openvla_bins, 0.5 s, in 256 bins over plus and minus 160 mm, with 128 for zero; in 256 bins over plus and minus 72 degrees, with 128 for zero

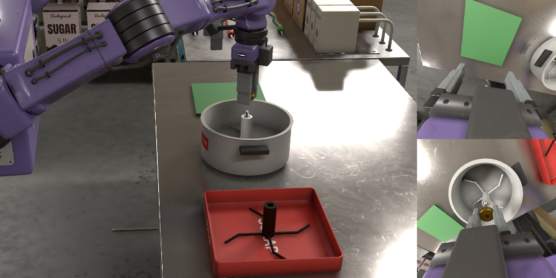R 83 -94 1387, -2 88 48, -37 44 -82, 30. L 10 -253 1625, -2 88 48, 17 47 -86, 94. Base. Camera 1616, 2 -88 -48

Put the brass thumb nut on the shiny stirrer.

128 134 132 128 128 128 55 128 128 128 128 128 128 255 128 128 128
